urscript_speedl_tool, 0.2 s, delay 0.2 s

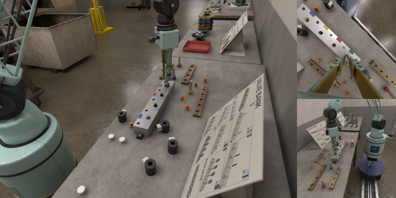R 64 462 840, 0 100 0, -23 0 97, 23. Base. Camera 582, -4 59 81, 100 7 0

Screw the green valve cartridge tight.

speedl(in_tool([0.000, 0.000, 0.000, 0.00, 0.00, 0.00]), a=5)
rq_move(255)
set_base([0.000, 0.000, 0.00])
